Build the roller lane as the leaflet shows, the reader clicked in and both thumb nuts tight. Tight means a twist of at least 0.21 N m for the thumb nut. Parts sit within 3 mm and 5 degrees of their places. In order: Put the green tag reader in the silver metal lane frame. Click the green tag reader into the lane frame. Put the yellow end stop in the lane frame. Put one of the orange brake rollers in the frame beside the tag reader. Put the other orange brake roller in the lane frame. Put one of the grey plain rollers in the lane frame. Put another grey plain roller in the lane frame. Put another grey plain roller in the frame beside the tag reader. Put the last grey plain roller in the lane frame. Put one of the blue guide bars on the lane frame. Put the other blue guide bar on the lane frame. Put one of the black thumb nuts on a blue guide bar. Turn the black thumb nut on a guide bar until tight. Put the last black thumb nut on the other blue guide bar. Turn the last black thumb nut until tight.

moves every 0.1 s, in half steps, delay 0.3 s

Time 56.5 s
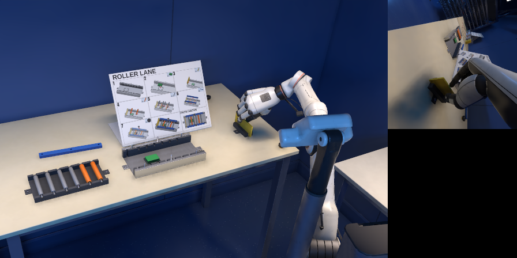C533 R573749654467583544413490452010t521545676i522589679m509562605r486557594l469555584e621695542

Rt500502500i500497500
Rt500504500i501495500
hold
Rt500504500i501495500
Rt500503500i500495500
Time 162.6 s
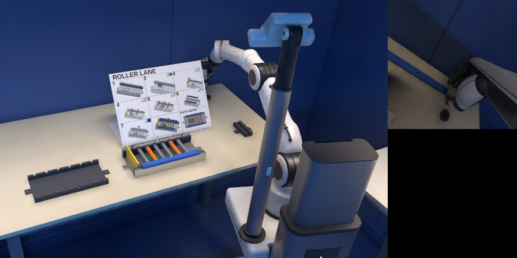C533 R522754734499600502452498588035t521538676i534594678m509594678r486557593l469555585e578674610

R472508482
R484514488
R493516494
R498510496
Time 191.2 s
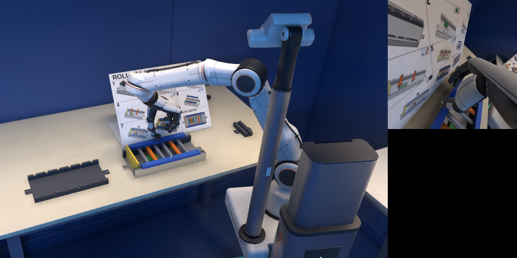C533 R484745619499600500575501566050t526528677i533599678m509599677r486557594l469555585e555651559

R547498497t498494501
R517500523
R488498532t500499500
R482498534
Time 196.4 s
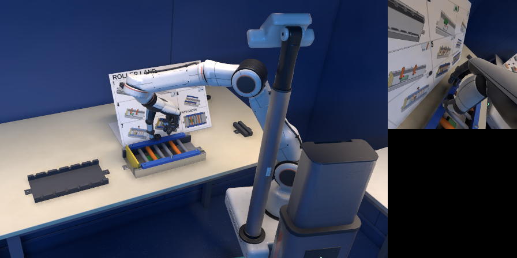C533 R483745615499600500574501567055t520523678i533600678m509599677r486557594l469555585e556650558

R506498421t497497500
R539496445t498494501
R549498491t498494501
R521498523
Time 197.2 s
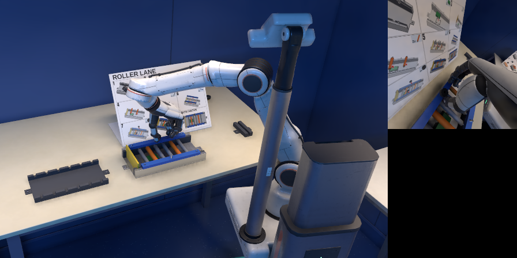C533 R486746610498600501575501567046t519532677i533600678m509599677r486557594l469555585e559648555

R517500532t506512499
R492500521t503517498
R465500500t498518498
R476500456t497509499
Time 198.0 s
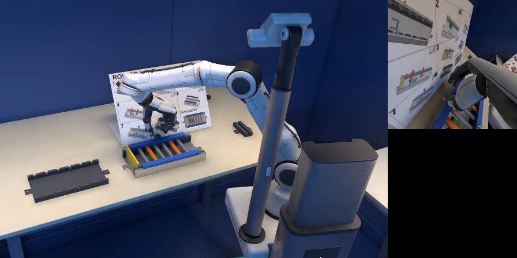C533 R480746615500600500575500566038t524540676i533600678m509599677r486557594l469555585e553653558

R488500532
R481500535t502501501
R491498535t507504501
R509498535t508508500
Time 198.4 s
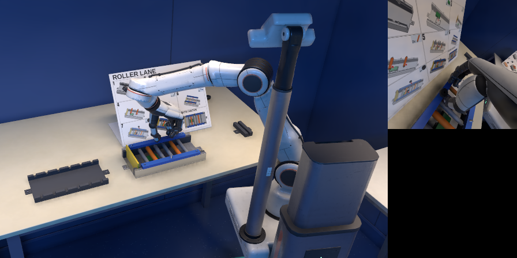C533 R486745610498600501575501567045t519533676i533600678m509599677r486557594l469555585e559648555

R517500532t507513499
R492502521t503517498
R465502500t498518498
R476500456t497508499
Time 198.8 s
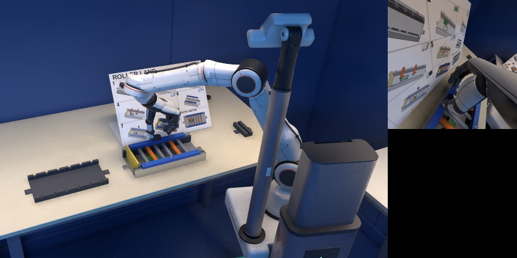C533 R483745615499600500574501567055t520523678i533600678m509599677r486557594l469555585e556650558

R507498422t497498500
R538496448t497494500
R549496491
R521498521
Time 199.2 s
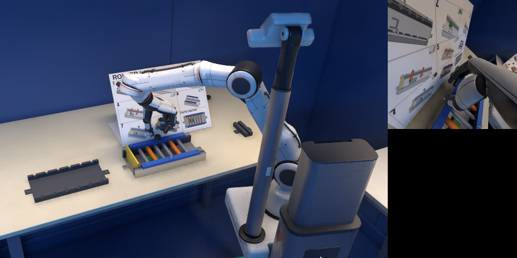C533 R480746615499600500575500566038t524540676i533600678m509599677r486557594l469555585e553653558

R487500530
R481500535t502501500
R492498536t506504500
R509498535t507508500
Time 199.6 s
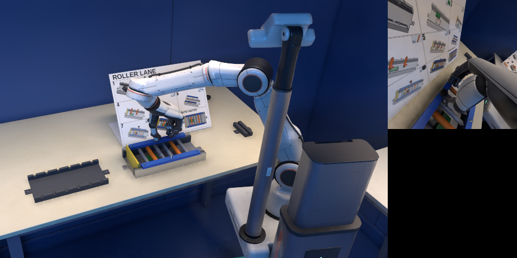C533 R486745610498600501575501567046t520533676i533600678m509599677r486557594l469555585e559648555

R518500531t505512499
R494500520t502517499
R466500502t499520498
R476500456t498514498
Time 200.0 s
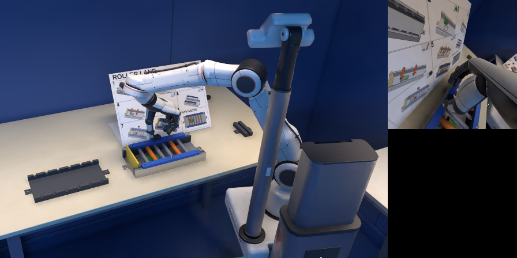C533 R483745616499600500574501567056t522522677i533600678m509599677r486557594l469555585e556650558

R502498422t498499500
R511496447t498494501
R505496496t498493501
hold
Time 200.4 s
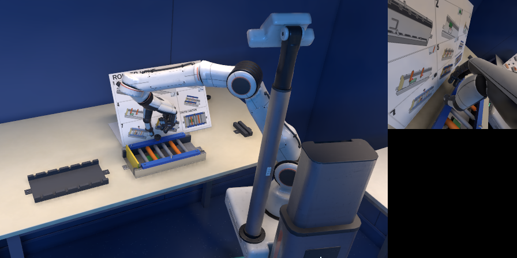C533 R480746615499600500575500566038t524540676i533600678m509599677r486557594l469555585e553653558

hold
hold
hold
hold
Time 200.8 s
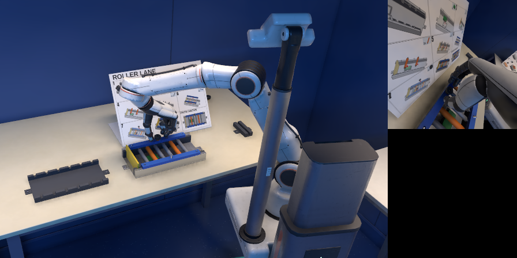C533 R481745609499600501575500566044t522535677i533600678m509599677r486557594l469555585e555651556

R528500499
R548502498
R527500512
R490498526
R480498533
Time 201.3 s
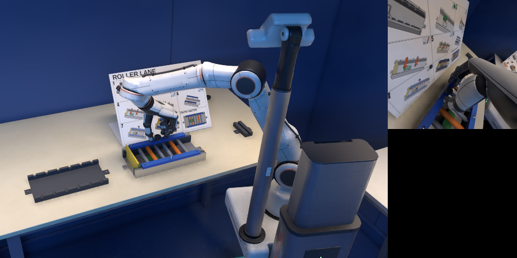C533 R482746609499600500575500567044t522534677i533600678m509599677r486557594l469555585e556650555

R490498535t506504499
R507498536t510508499
R514498536t514512499
R486498528t517519499
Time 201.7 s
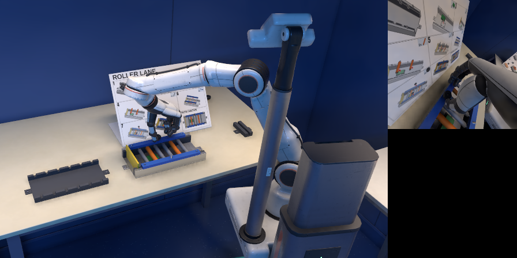C533 R484746613499600500574501567050t513528677i533600678m509599677r486557594l469555585e557650557

R460498514t520527499
R475500468t518528497
R508500424t501505500
R538496443t494494501
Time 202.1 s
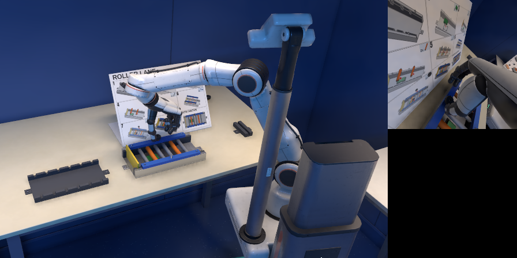C533 R483746617499600500574501567060t514518677i533600678m509599677r486557594l469555585e556651558

R548496490t491491502
R521498523t493493501
R489500534t495497500
R481500535
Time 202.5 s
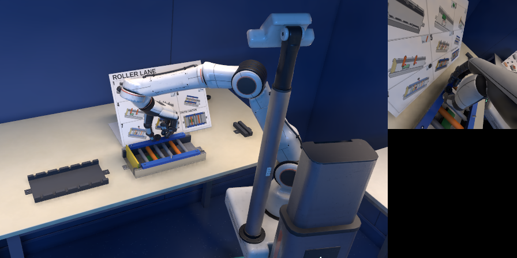C533 R482746609499600501575500567037t529541675i533599678m509599677r486557594l469555585e557649555

R491498535t506502500
R508498533t509507500
R515498533t512512500
R487498525t514519499
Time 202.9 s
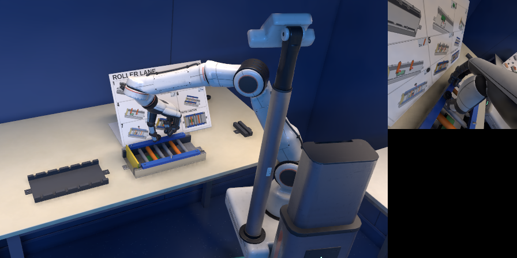C533 R484746613499600500574501567051t512527677i533600678m509599677r486557594l469555585e557650557

R461500511t517526499
R475500468t515527497
R508500424t501505499
R538496443t495495501
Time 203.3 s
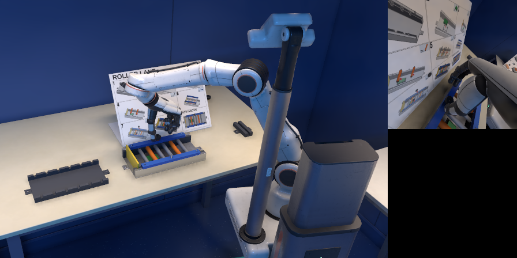C533 R483746617499600500574501567060t514518677i533600678m509599677r486557594l469555585e556651558

R549498491t493492501
R519498522
R488498532
R481500535t501501500
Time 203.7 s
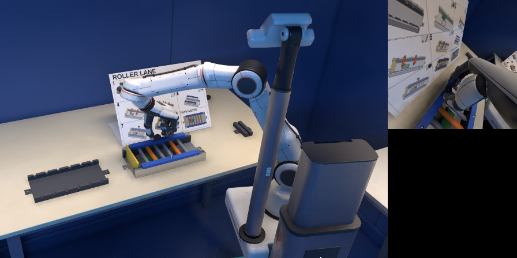C533 R483746608499600501575500566039t525539676i533600678m509599677r486557594l469555585e557649555

R490498537t507502501
R506498537t513506501
R514500536t513512500
R488498527t516519499
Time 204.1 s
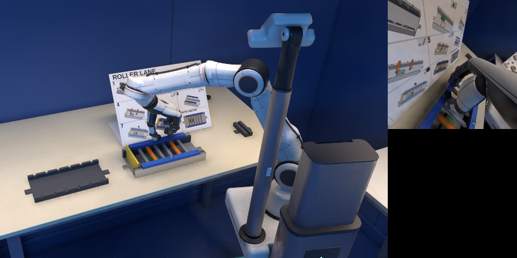C533 R484746612499600500574501567049t511529676i533600678m509599677r486557594l469555585e557650557

R462500513t518526498
R476502467t513526497
R508500424t499503499
R536494444t493494501
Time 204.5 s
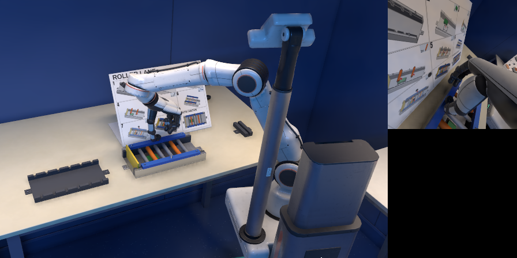C533 R483745617499600500574501567059t518519678i533600678m509599677r486557594l469555585e556651558

R549496491t492491501
R521500523
R488500532t498498500
R481500535
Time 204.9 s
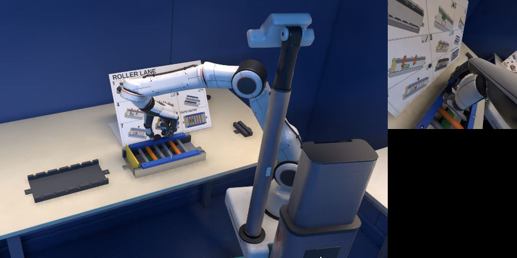C533 R482746609499600501575500567038t528541676i533599678m509599677r486557594l469555585e557649555

R490498535t507503500
R506498537t511507500
R514498536t512512500
R488498527t515519499
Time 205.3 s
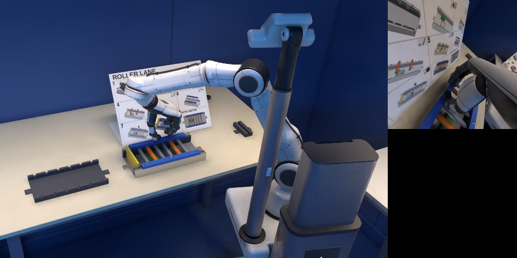C533 R484746613499600500574501567051t512527676i533600678m509599677r486557594l469555585e557650557

R462500513t517527499
R476502465t513527497
R503500424t500504499
R512494449t494494501
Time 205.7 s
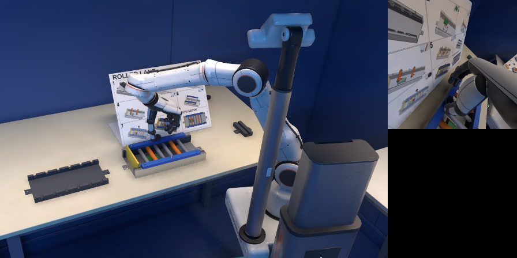C533 R484746616499600499574501567063t511515677i533600678m509599677r486557594l469555585e556651558

R504496494t492491501
R498498510
hold
hold
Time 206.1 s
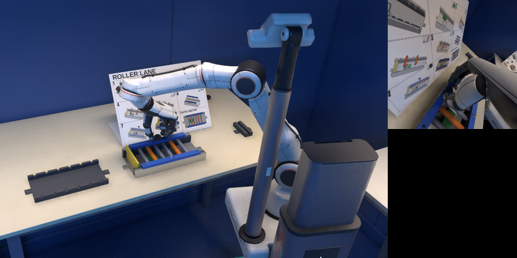C533 R481746608499600501575500566039t526540676i533600678m509599677r486557594l469555585e555651555

hold
R503500501500498500500t500503500i500497500m500498500
R503500501500496500500t500505500i500495500m500496500
R502498499500494500500
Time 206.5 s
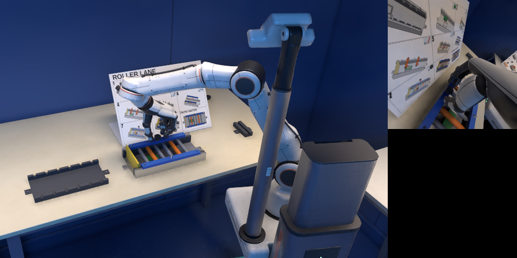C533 R480746609499600501575500566044t521534676i533600678m509599677r486557594l469555585e555651556

R502498499500488500500t500502500i500499500m500499500l501500499
R502498499500466500500t500506499i500497499m500497499r500500497l501501497
R502498499501444502500t500499500i500499500m499500500r501500500l501500500
R504496498501430502500t500504499i500497499m500498499r500500499l500500499
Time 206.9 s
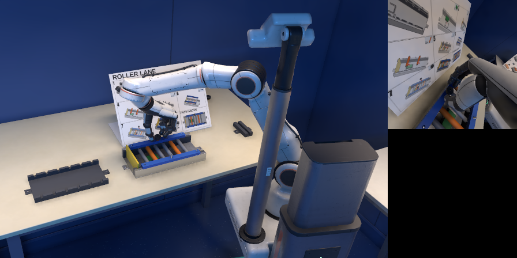C533 R480746610499600500573500568036t521538676i533595678m509596677r486557594l469555585e555651555

R504498498501422502500t500498501i500501501m500500501r500500502l500500502
R502498499501420502500t500503500i500499500m500499500r499500500l500501500
R502498499501422502500t501507499i500497500m500497500r500501496l501501497
R504498498501422502500t500498500i500501500m500500501r500500501l501500500
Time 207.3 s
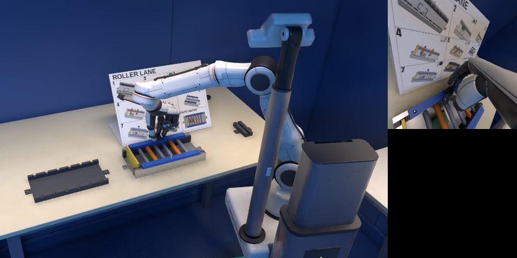C533 R480746610499600500535500594031t521541676i533593677m509594677r486557593l470555584e565645552

R504496500501426502500m500501501r500500502l500499501
R504496500502454504500t499494501i500502500
R503496501502486504500t499498501l500500501
hold
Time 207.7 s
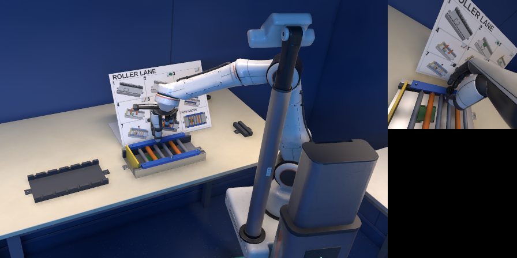C533 R480746609500600500475500597030t522542676i533593678m509593678r486557592l470556583e581639549

hold
Rt500504500i500498501m500497500
Rt500507500i500496501m500494500
Ri500495500
Rt500506500i500493500m500494500
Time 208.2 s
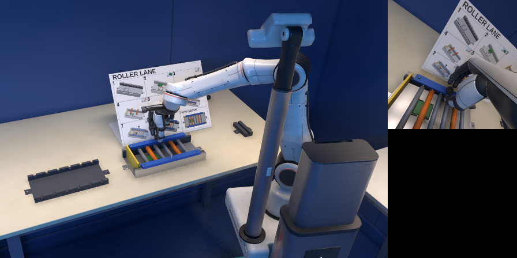C533 R480746610499600501463499593034t521539677i533594678m509594678r486557594l470555585e586638548

Rt500500499i500493499m500494499
Rt500500499i500494499m500494499
Rt500504499i500498499m500499499
Rt502519495i499493497m500494497r500500497l500500498
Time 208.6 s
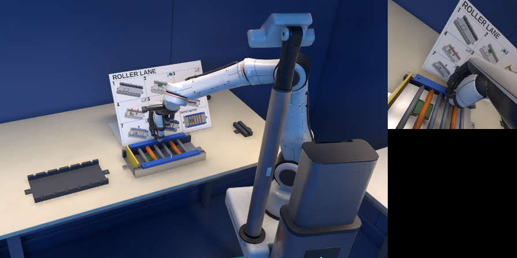C533 R480746610499600501463499593023t521544677i533588678m509588678r486557594l470555585e586638548

Rt503534489i498487495m499488494r500500496l501500496
R502498499t505542483i497481493m499483492r500500496l501501496
R502498499500502500500m499483492r500500496l501501496
R501498502500514500500t505539484r500500496l501501496
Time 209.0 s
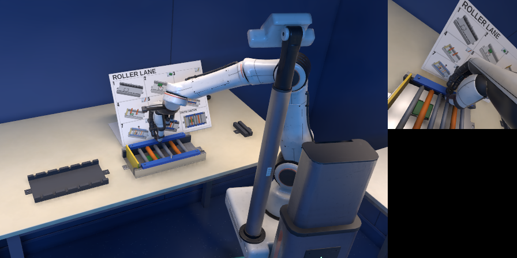C533 R480746610499600501463499593020t521544677i534585678m509585678r486557594l470556584e586638548

R501496502500528500500i496481493m499482492r500501496
R500496500500536500500r500501496l500501497
R501498502500538500500r500501496l500501497
R503498501500538500500
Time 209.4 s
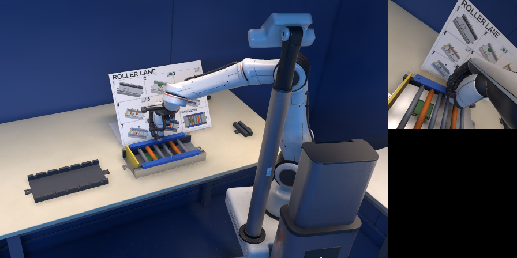C533 R481746609499600500467499594017t521547676i535584678m509584677r486557588l470557579e585638548

R503498501500538500500t511539484r500501496l500501497
R503496501500536500500
R503496501499538498500
R503498501499538498500t514539485m498481491r499502498l500501499
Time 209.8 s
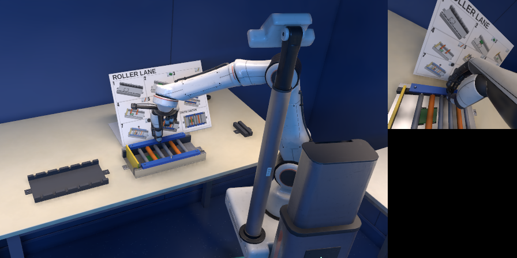C533 R480746609499600501491499600016t516547676i535583677m509585678r486558584l470558575e579640549

R503496501500538500500
R504496500500538500500t515539484m499481491r499502499
R505496502499538498500
R505496502497538499500t516539484i495482493
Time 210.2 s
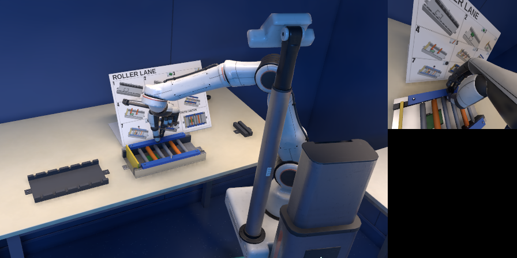C533 R480746609499600501521499598015t515547676i535583677m509585678r486559580l469559573e571642550

R504496500498536501500
R504496500500524500500t518539484
hold
Rt519539484i494481493
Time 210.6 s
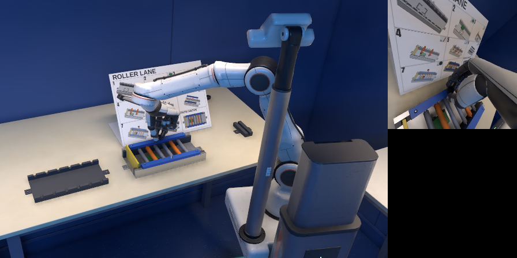C533 R480746609499600501544500590015t515548676i536583677m509585678r485561580l469560572e564645552

hold
Rt516530489i496486494m499485493
Rt506511498i499495498m500495498
Rt499500500i501499499m500501500
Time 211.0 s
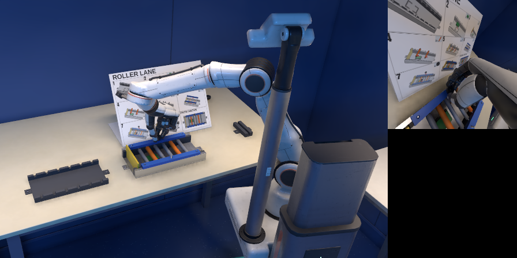C533 R480746609499600501555500584016t515548676i535583678m509585678r485561580l469560572e561647553

Rt500499500i501500500m500502500
Rt500499500i501501500m500502500
R502498499500502500500t501499499i500502500m500503500
Rt502495500i499506500m500505500r500499502l500499502
